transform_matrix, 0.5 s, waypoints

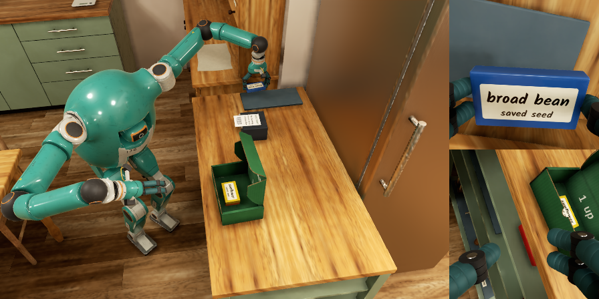R 503 -190 1013, 10 75 -65, 75 37 55, 40, tips 0 -30 145, 12 28 147, -12 28 147. L 355 588 947, -11 8 -99, -58 -81 0, 90, tips 0 57 146, 12 -50 147, -12 -50 147. Base. Camera 1144 -567 1898, -47 53 -71, 77 64 -3
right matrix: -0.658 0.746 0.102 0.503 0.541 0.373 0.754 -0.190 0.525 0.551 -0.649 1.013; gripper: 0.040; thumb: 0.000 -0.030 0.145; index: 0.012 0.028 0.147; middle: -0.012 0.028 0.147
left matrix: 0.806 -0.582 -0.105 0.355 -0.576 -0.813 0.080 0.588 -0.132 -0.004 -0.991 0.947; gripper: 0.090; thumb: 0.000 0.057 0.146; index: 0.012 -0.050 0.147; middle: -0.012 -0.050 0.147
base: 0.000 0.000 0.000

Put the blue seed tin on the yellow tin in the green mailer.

right matrix: -0.657 0.746 0.102 0.503 0.541 0.373 0.754 -0.190 0.525 0.551 -0.649 1.013; thumb: 0.000 -0.029 0.145; middle: -0.012 0.029 0.147
left matrix: 0.599 -0.796 -0.083 0.389 -0.789 -0.605 0.103 0.450 -0.132 0.004 -0.991 0.975; gripper: 0.075; thumb: 0.000 0.043 0.146; index: 0.012 -0.039 0.147; middle: -0.012 -0.038 0.147
base: 0.000 0.000 -0.001
